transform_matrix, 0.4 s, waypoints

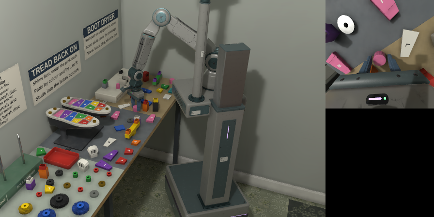R 176 439 25, -1 0 -100, 91 42 -1, 46. Base. Camera -1683 783 1174, 82 -23 -52, -25 -97 3
matrix: -0.419 0.908 -0.009 0.176 0.908 0.419 0.003 0.439 0.006 -0.007 -1.000 0.025; gripper: 0.046
base: 0.000 0.000 0.000

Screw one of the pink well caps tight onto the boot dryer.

matrix: -0.419 0.908 -0.009 0.175 0.908 0.419 0.002 0.439 0.006 -0.007 -1.000 0.026; gripper: 0.029
